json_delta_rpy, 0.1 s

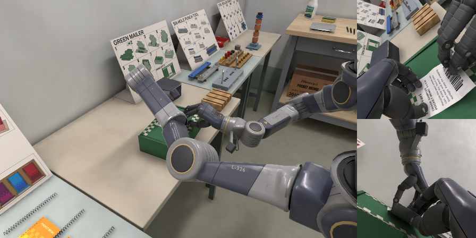R 543 -82 903, 86 10 -50, 49 6 87, 0, tips 15 40 123, 20 52 125, 4 53 126, -12 47 121, -28 50 109. L 632 -75 888, 4 0 -100, -10 100 -1, 30, tips 15 -24 124, 21 -69 126, 4 -69 126, -12 -70 122, -27 -72 109. Base. Camera 211 515 1402, 42 -69 -59, -86 -52 0

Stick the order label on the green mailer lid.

{"right": {"position": {"x": -8.2, "y": -1.0, "z": 0.3}, "grip": 0.05, "thumb": {"thumb_x": 0.3, "thumb_y": -1.8, "thumb_z": 0.1}, "index": {"index_x": 0.0, "index_y": 3.2, "index_z": 0.0}, "middle": {"middle_x": 0.0, "middle_y": 1.4, "middle_z": 0.0}, "ring": {"ring_x": 0.0, "ring_y": 2.3, "ring_z": -0.1}, "little": {"little_x": -0.9, "little_y": 2.4, "little_z": 0.0}}}
